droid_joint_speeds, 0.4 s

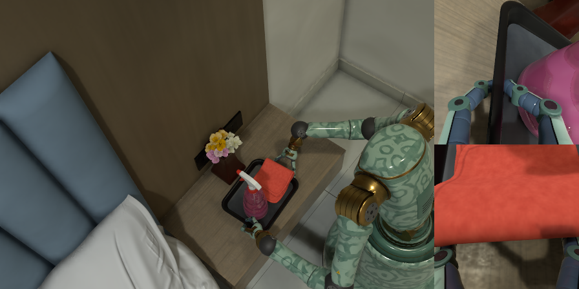R joints 50 11 -44 81 64 -70 31, 448 72 62, -5 69 -72, 100 8 0, 83, tips 0 -50 97, 0 49 97. L joints -4 34 13 105 67 -32 90, 427 305 65, 81 -25 -53, 7 -86 51, 0, tips 0 1 94, 0 -8 96. Torso joints 34. Camera -84 728 1768, 40 -30 -86, -75 -65 -12

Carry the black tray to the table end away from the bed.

[-0.18, 0.51, 0.28, 0.26, 0.32, -0.12, -0.23, 0.00, 0.000, 0.000, 0.000, 0.000, 0.000, 0.000, 0.19, -0.56, -0.29, 0.33, -1.01, -0.29, 0.47, 1.00, 0.000, 0.000, 0.000, 0.000, 0.000, 0.000, 0.000]
